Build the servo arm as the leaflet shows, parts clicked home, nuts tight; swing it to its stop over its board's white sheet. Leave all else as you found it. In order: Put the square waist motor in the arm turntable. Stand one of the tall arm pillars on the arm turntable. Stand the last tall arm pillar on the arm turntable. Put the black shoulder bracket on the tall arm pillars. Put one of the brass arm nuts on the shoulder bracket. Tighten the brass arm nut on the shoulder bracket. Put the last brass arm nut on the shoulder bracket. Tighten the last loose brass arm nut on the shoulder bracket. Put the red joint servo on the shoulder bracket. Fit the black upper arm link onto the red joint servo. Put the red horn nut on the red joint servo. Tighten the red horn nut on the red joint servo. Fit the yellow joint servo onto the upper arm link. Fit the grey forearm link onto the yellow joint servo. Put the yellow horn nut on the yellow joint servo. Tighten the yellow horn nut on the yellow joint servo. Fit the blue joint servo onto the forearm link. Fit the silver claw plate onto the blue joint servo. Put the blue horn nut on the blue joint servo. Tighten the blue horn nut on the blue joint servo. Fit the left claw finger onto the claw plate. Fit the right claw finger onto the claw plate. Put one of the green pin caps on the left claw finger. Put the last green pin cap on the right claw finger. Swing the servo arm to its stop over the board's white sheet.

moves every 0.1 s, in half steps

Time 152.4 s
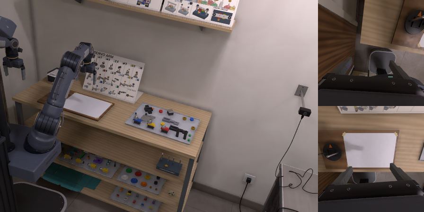C531 R409734684500600500597500475110e407665606 L299738682500600500597500475110e263658615

R500498497 L500498497
R500494497 L500496497
R500486497e500488503 L500486497e500488503
R498472499e500472503 L501472498e500472503
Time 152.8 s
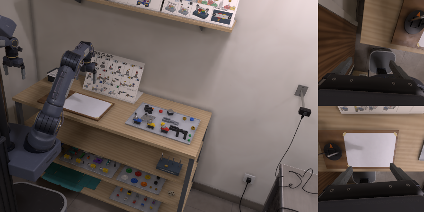C531 R409733684500600500597500475110e407664606 L299737682500600500597500475110e263657615

R500460500e500462503 L500460500e500460503
R501452498e499458502 L500452497e502458501
R500448497e500458500 L500448497e501458498
R500452497e500460500 L500452497e500458500
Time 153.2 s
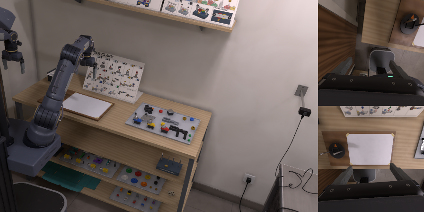C531 R409721684500600500597500475110e407655606 L299726682500600500597500475110e263649615

R500456497e499458502 L498456499e500458503
R500456497e499458502 L498456499e500458503
R498454499e500458503 L501454498e502458501
R501456498e500460503 L501456498e502458501
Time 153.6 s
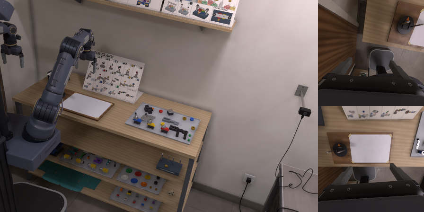C531 R409712684500600500597500475110e407645606 L299716682500600500597500475110e263639615

R501460498e500460503 L500460497e500460503
R500460497e500460503 L500460497e500458503
R500458497e499458502 L500456497e502458501
R500458497e499460502 L500458497e502458501
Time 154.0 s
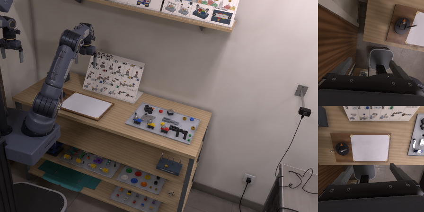C531 R410704684500600500597500475110e407636606 L299708682500600500597500475110e263630615

R500458497e500460503 L498460499e500460503
R500462497e500460503 L501462498e500460503
R500470497e500462503 L501470498e501460506
R500482497e500474503 L500482497e502474504
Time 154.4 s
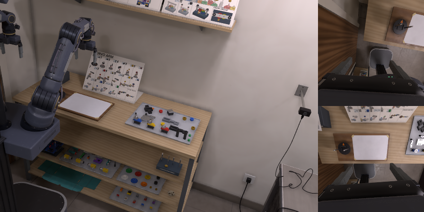C531 R409696684500600500597500475110e407627606 L299700682500600500597500475110e263621615

hold
hold
hold
hold
hold
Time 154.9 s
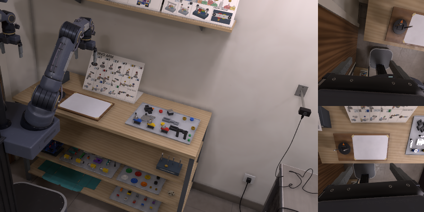C531 R409696684500600500597500475110e407626606 L299700682500600500597500475110e263620615

B500499498
B502495490
R501498498 B504489478
B506482465
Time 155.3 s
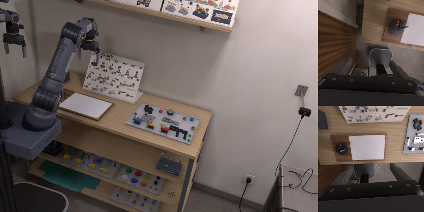C531 R417696681500600500596500471110e411626604 L307700684500600500596500471110e267620618

B507476453
B508472444
B509468435
B510465431
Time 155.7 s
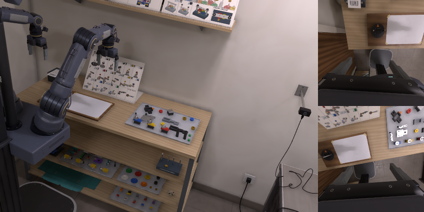C531 R450696664500600500589500454110e428626591 L341700686500600500589500454110e288620627

B510462425
B510461423
B510461423
B510463427
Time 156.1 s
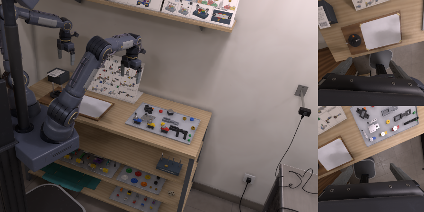C531 R486696633500600500576500435110e448626567 L386700680500600500576500435110e320620635

B510466431
B509469438
B508473446
B507478456
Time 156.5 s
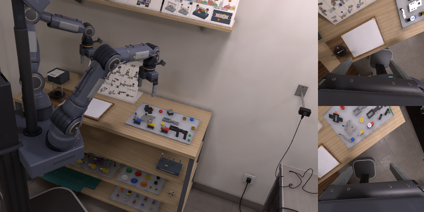C531 R509696604500600500563500423110e460626545 L418700668500600500563500423110e347620636

B505484468
B503490481
B502496491
B504499491
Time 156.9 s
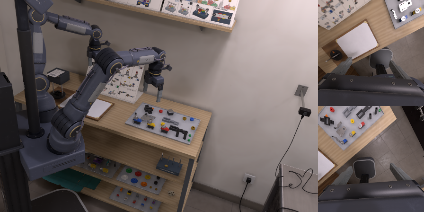C531 R514696595500600500559500419110e463626537 L427700664500600500559500419110e357620635

B510497481
B517494468
B524492455
B528490446
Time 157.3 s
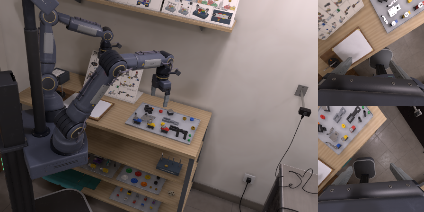C531 R524696585500600500552500415110e468626532 L443700662500600500552500415110e371620639

B533488436
B535487432
B538486426
B539486424
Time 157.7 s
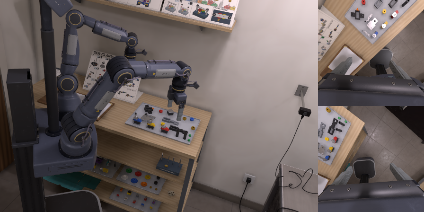C531 R545696555500600500530500405110e477626518 L485700648500600500530500405110e404620642

B538486425
B536486429
B534487434
B529490443
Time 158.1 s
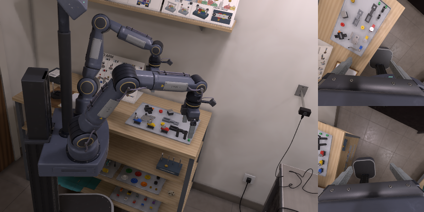C531 R557696524500600500510500400110e483626502 L518700628500600500510500400110e439620639

B525491452
B518494465
B512496477
B506498489
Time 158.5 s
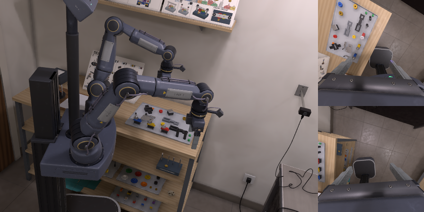C531 R561696509500600500500500400110e484626493 L531700616500600500500500400110e457620634

hold
hold
hold
hold
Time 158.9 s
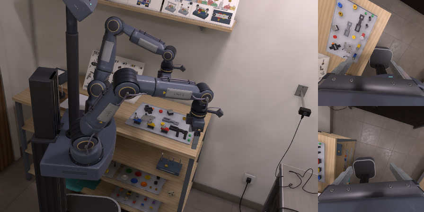C531 R561696510500600500500500400110e485626492 L531700617500600500500500400110e457620634

hold
hold
hold
L505522524500496500500
L515546549500490500460
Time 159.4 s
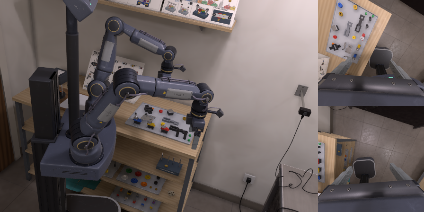C531 R561696510500600500500500400110e485626492 L531700617500600500501500400110e458620634

L520560566500488500460
L523566575501486498460
L522570577501484498500
L522570577501484498460
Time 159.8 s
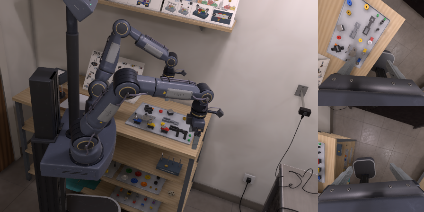C531 R561696510500600500500500400110e485626492 L537717634500600500512500401083e467623636

L523570578500486500467
L525572579500486500500
L524570577500486497500
L523570575501484498500
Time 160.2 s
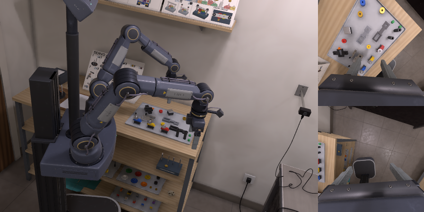C531 R561696510500600500500500400110e485626492 L543733651500600499523500403051e479630640

L523568575501484498500
L523572578501486498500
L523570578501486498500
L523572578501484498500
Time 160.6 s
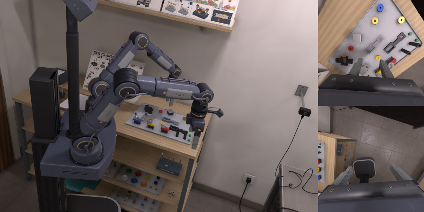C531 R561696510500600500500500400110e485626492 L548748669500600500534500406050e490641647

L523568575501484498500
L522568573501486498500
L521566561501488498500
L514558544500492500500
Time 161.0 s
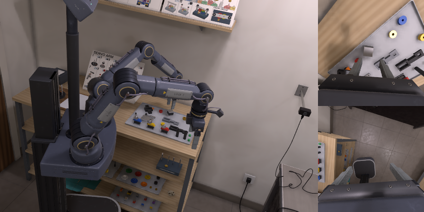C531 R561696510500600500500500400110e485626492 L553762683500600500543500410050e499657655

L507538523500496500500
L501520506501498498500
L500504497
hold
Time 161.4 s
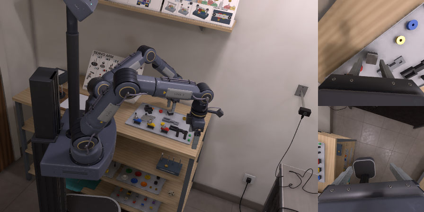C531 R561696510500600500500500400110e485626492 L555770688500600500546500411050e501662657

hold
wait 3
L497496498
L497494498
hold
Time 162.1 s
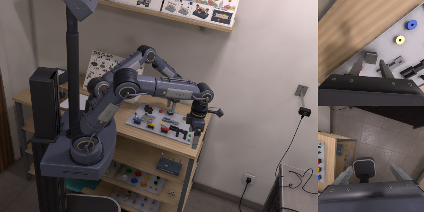C531 R561696510500600500500500400110e485626492 L555770687500600500546500411050e501662656

hold
hold
L500502497500508500500
L500508497500516500500
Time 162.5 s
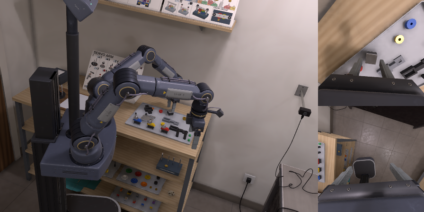C531 R561696510500600500500500400110e485626492 L555770687500600500542500409050e501662657

L500522497500512500500
L498534499
L498530499
L498514499
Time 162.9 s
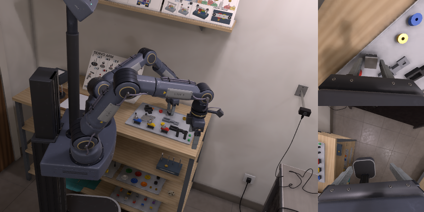C531 R561696510500600500500500400110e485626492 L555776687500600500539500408050e503666658

L498504499
hold
hold
L498498499500502500472
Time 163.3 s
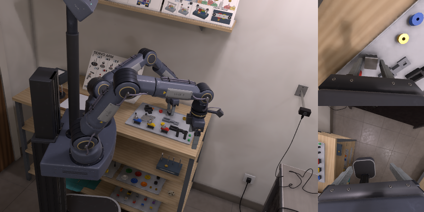C531 R561696510500600500500500400110e485626492 L555777687500600500539500408050e503667658

hold
hold
hold
hold
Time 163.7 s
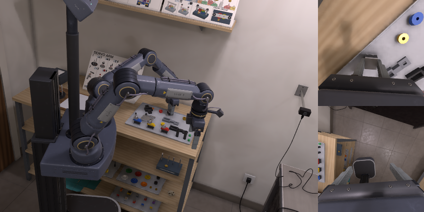C531 R561696510500600500500500400110e485626492 L555777687500600500538500408035e503667658

hold
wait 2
L497482498
L496466499500498500500
L486454499501494498500
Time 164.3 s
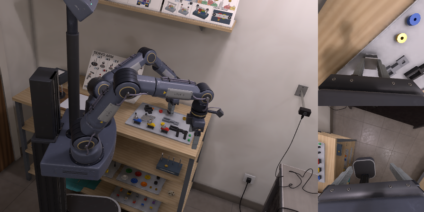C531 R561696510500600500500500400110e485626492 L555775687500600500539500408035e502665657

L467454500500490500500
L436464504500480500500
L410476506500468500500
L394482507500462500500
